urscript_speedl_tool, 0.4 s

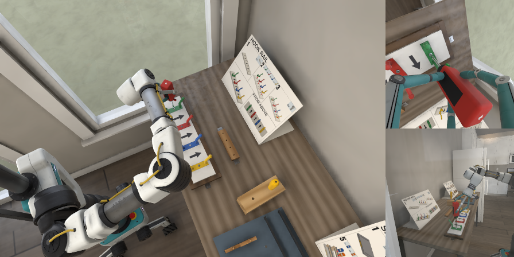R -205 998 644, 29 83 48, 41 -56 72, 39, tips 0 -19 198, 22 17 198, -25 19 199. Base. Camera 1176, -8 90 42, 100 9 0

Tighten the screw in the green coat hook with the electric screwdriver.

speedl(in_tool([0.002, 0.003, 0.006, 0.00, 0.00, 0.00]), a=5)
rq_move(220)
set_thumb([0.000, 0.000, 0.000])
set_index([0.000, 0.000, 0.000])
set_middle([0.000, 0.000, 0.000])
set_base([0.000, 0.000, 0.000])
